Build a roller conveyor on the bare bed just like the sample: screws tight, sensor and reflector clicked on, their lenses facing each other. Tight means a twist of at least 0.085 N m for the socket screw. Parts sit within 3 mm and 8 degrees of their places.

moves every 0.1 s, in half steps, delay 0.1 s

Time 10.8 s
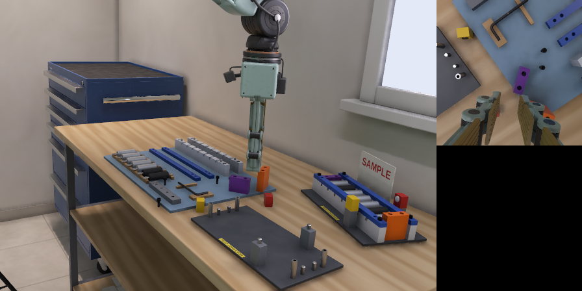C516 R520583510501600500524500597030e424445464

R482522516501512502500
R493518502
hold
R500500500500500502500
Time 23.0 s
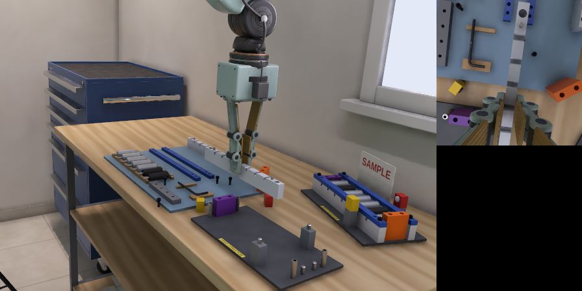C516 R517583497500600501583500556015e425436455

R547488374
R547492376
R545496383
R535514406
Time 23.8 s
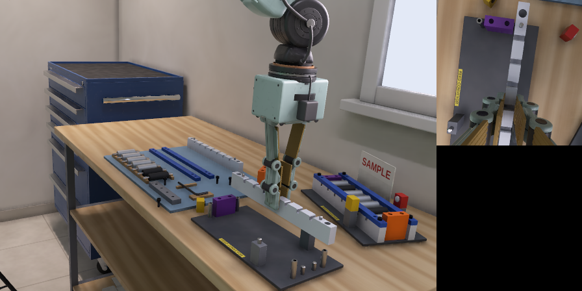C516 R533587454499600501583500555015e436441430

R500506502499500498500
hold
hold
R500506502
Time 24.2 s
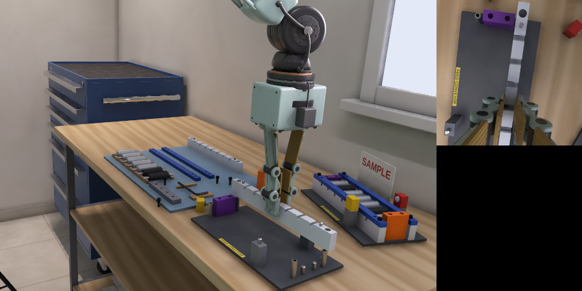C516 R533588454501600500583500555015e436441430

R500510502
R502512500
R502510500
R500508500
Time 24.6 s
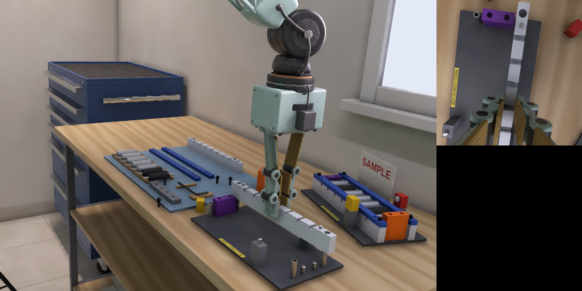C516 R533590455500600500583500555015e436442430

R500508500
hold
hold
R500498500
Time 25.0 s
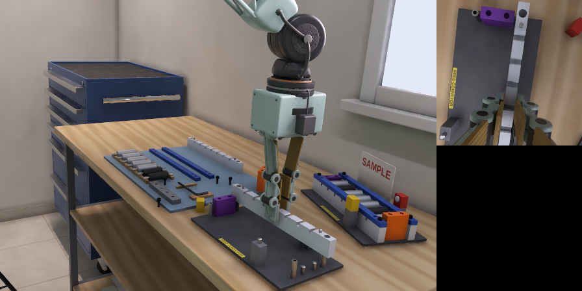C516 R533592455500600500583500555015e436443430

hold
R500502500
R500508500
R500518500
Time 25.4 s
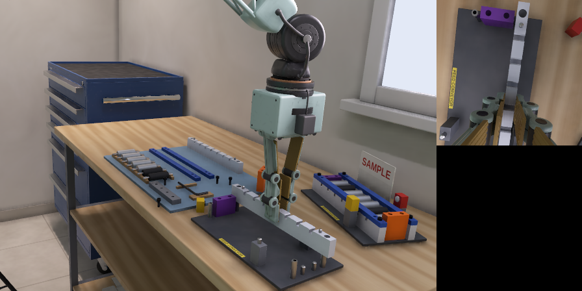C516 R533592455500600500583500555015e436444430

R500524500
R500524500
R500522500
R500518500
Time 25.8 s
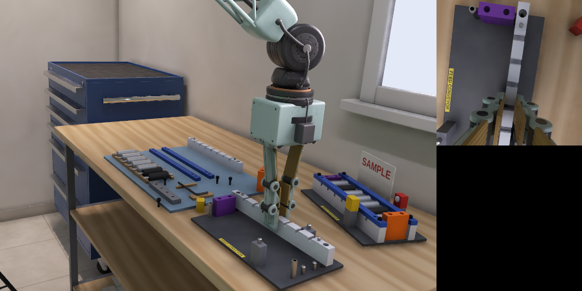C516 R533596455500600500583500556015e437447431

R500510500
hold
hold
hold
R500502500500502500511
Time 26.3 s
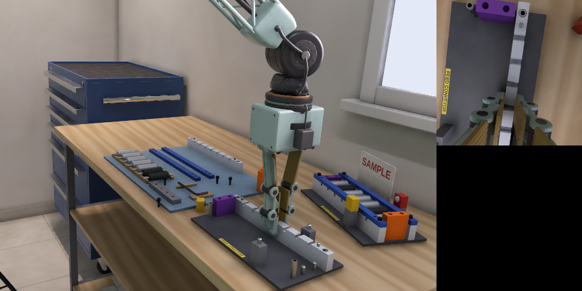C516 R533598455500600500583500556015e437448431

hold
hold
hold
hold
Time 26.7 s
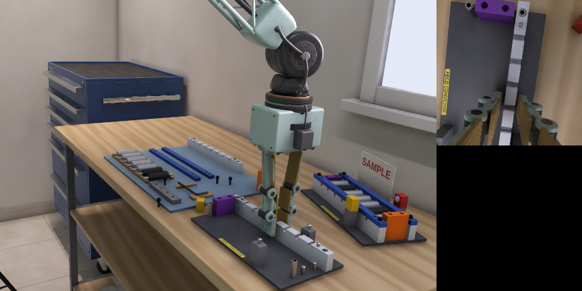C516 R533599455500600500584500555026e438449431

hold
R500480500
R499458504
R495440519
R488440540
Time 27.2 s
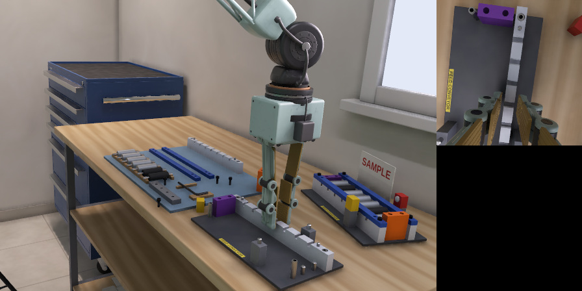C516 R533591456501600500584499555026e436443431

R478460573500500500500
R471478600
R466496621500498498500
R464500629502498499500
